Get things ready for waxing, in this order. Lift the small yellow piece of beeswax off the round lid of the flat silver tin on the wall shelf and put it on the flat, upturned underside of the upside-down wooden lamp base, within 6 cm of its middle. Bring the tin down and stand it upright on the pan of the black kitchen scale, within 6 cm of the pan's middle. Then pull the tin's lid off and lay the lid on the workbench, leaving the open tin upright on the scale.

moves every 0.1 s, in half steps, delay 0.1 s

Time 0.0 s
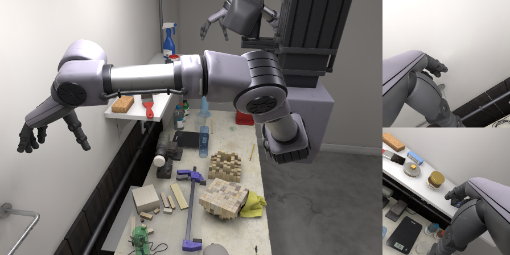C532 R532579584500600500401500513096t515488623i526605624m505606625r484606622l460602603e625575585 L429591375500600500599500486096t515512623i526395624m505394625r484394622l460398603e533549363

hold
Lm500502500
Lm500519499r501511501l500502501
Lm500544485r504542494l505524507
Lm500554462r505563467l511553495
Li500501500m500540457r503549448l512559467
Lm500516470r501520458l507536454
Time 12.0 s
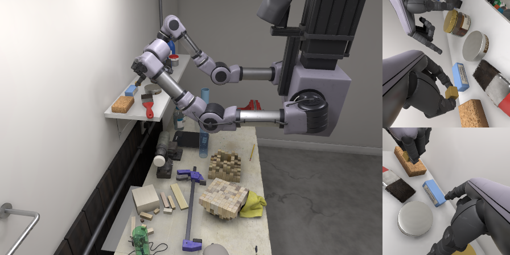C532 R457612556501600501408501462072t515488623i526605625m505544575r489540566l473538560e538615556 L444611514444583501514510402007t514469624i522440626m505455565r488458558l473461553e523626465

R494536466498484502500 L465510393500480500500
R499530484 L467514395500480500500
R500516494 L469520396500480500500
R500504498500500500500 L471526398500482500500
L471534398500482500500
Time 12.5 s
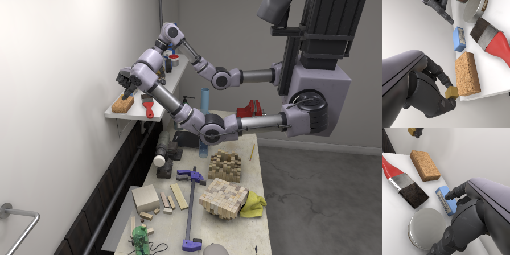C532 R456617551500600500411500455072t515488623i526605625m505544575r489540566l473538560e538619553 L436615486445583491531511406007t514469624i522440626m505455565r488458558l473461553e522630448

L473538398498480502500
L477540404498482502500
L479546402500482502500
L483552405500482502500
L484558407500480502500
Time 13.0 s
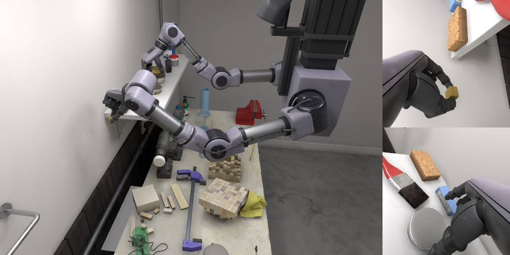C532 R456617551500600500411500455072t515488623i526605625m505544575r489540566l473538560e538619553 L430627459447583482547511412007t514469624i522440626m505455565r488458558l473461553e526637433

L488562409498482502500
L490566413498482502500
L494568415498482502500
L498570418498482502500
L502574416498482502500
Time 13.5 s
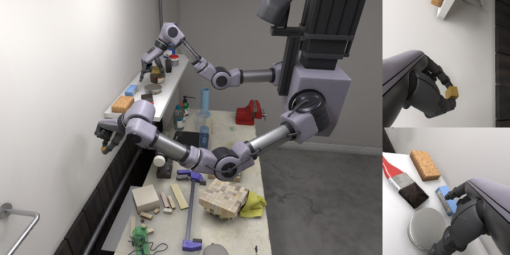C532 R456617551500600500411500455072t515488623i526605625m505544575r489540566l473538560e538619553 L428645434450582472561511421007t514469624i522440626m505455565r488458558l473461553e533646420

L506574420498484502500
L508576420496484502500
L509568432496486502500
L510554447496490502500
L508534464498494502500
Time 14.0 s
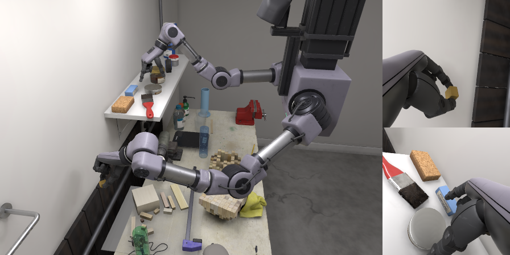C532 R457617551500600500411500455072t515488623i526605625m505544575r489540566l473538560e538619553 L430663415453580463571510430007t514469624i522440626m505455565r488458558l473461553e542654410

L503516484
L500504498500498500500
hold
L500500500
hold
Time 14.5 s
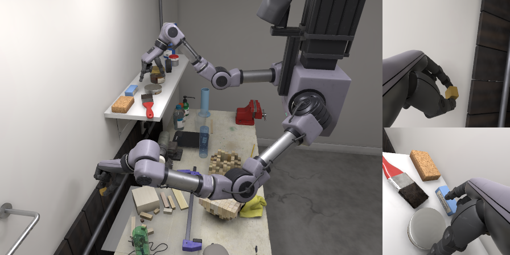C532 R456617551500600500411500455072t515488623i526605625m505544575r489540566l473538560e538619553 L431665413453580462572510431007t514469624i522440626m505455565r488458558l473461553e543655409

hold
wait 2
R500516498500504500500
R500530498500508500500
R500540498500508500500 L500500498
R500536498
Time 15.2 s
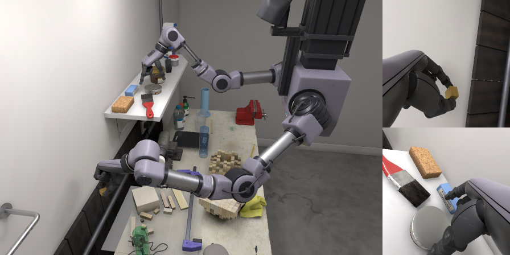C532 R457622551500600500409500459072t515488623i526605625m505544575r489540566l473538560e539624552 L431665413453580462572510431007t514469624i522440626m505455565r488458558l473461553e543655409

R500534498500502500500
R500528500
R500520500
R500518500
R500510500
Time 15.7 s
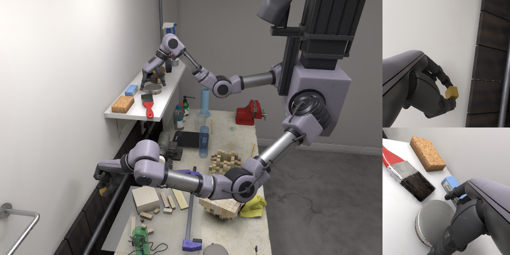C532 R457629551500600500408500460072t515488623i526605625m505544575r489540566l473538560e540630551 L431665413453580462572510431007t514469624i522440626m505455565r488458558l473461553e543654409

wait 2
Rt500503501i500497501
Rt500505501i500495501
hold
Rt500504500i500495500
Rt500506500i500495500
Rt500506500i500495500
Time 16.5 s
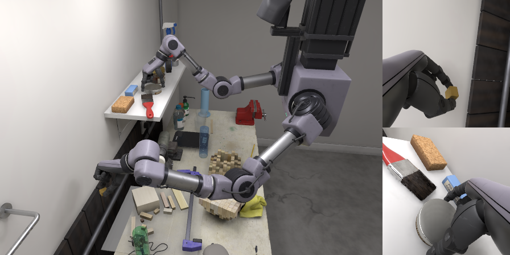C532 R457630551500600500408500460059t515496624i525596626m505544575r489540566l473538560e540630551 L431665413453580462572510431007t514469624i522440626m505455565r488458558l473461553e543654409

Rt500506500i500495500
Rt500508501i500494501m500500499 Lt503493499i499508497m500500501l500499500
Rt501523501i499479501m500500497r500501498l500500498
Rt502537498i497464498r500500497
R500492500t503542496i497458495m500500497r500500497l500500497
R500478500t504542495m500500497r500500497
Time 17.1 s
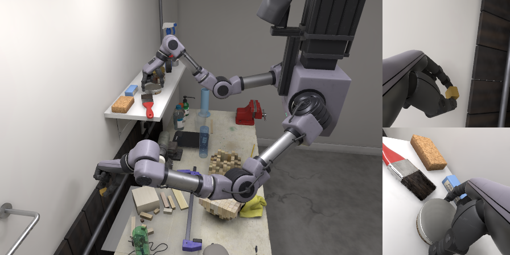C532 R457630551500600500408500460054t513500624i525594626m505544572r489540564l473538558e540630551 L431665413453580462572510431008t515471625i522441625m505455565r488458558l472461553e543654409

R500458500t506542495i496458494m500500497r500500497l500500498
R500444498t508541495m500500497r500500497l500500498
R503440488500494500500m500500497r500500497l500500498
R510450471500486500500 Lt501491498
R519458453500476500500m500500497r500501497l500501498
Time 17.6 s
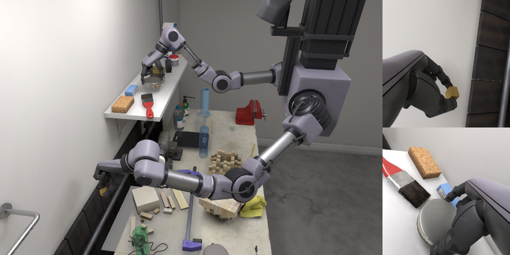C532 R457618549500600500410500457053t513501624i525594626m505544567r489540559l473538555e538620551 L431665413453580462572510431008t515471625i522441625m505455565r488458558l472461553e543654409

R526460438498468500500
R526462440500468500500m500500497l500501498
R522472449500474500500t507541495m500501498r500501499l500501498
R514484471500484500500
R507492486
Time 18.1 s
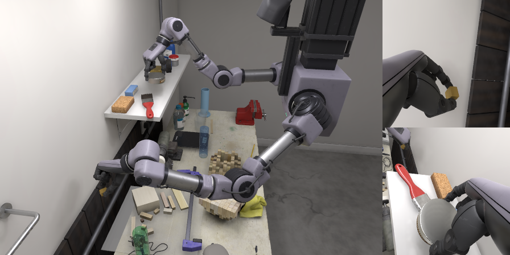C532 R463609535500600500423500436053t514501624i525594626m505544563r488542556l472539552e539614546 L431665413453580462572510431007t514470625i522440625m505455565r488458558l472461553e543654409

hold
hold
hold
B500499501
B498494504
B495487508
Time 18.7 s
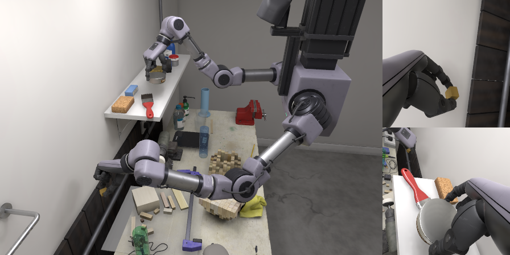C532 R464608534500600500424500435054t514501624i525594626m505545563r488542556l472540551e539614547 L431665413453580462572510431007t514470625i522440625m505455565r488458558l472461553e544654409

B493479512
B491471516
B489464520
B487458523
B485453526
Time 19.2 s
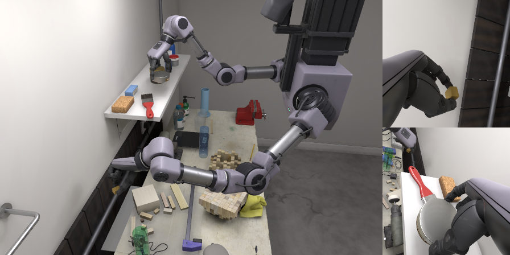C532 R470609539500600500429500430054t514501624i525594626m505545563r488542556l472540551e544614556 L445665416456580459576510436007t514470625i522440625m505455565r488458558l472461553e557654420

B483447530
B482443532
B482440534
B481435537
B480433538
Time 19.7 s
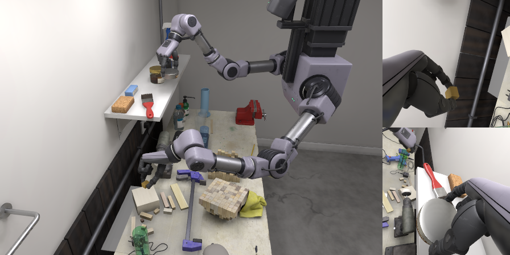C532 R480609550500600500438500422054t514501624i525594626m505545563r488542556l472540551e551614576 L470665424461580454583510446007t514470625i522440625m505455565r488458558l472461553e581654442

B479432538
B479431539
B479430539
B480431539
B480432539
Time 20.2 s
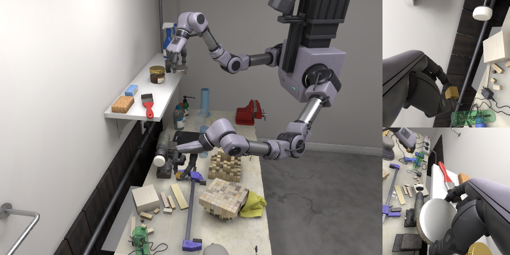C532 R490609564500600500450500414054t514501624i525594626m505545563r488542556l472540551e557614600 L499665438468580449590510458007t514470625i522440625m505455565r488458558l472461553e606654472

Rt507541495r500501499l500501499 B480435537
B481439534
B482442532
B484448529
B485452528
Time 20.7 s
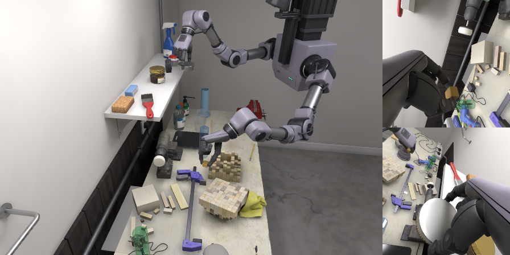C532 R497609577500600500461500408054t516501625i525594626m505545563r488543555l472541550e559614621 L521665454475580445595510470007t514470625i522440625m505455565r488458558l472461553e624655500

Li500506498 B487457525
B489463521
B490469517
B492477513
B495484509
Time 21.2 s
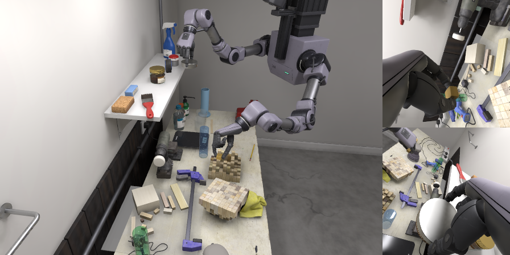C532 R500609585500600500468500405054t516501625i525594626m505545563r488543555l472541550e559614634 L534665464479580444597510477007t515470625i522440626m505455565r488458558l472461553e633654518

B498492504
hold
hold
hold
hold
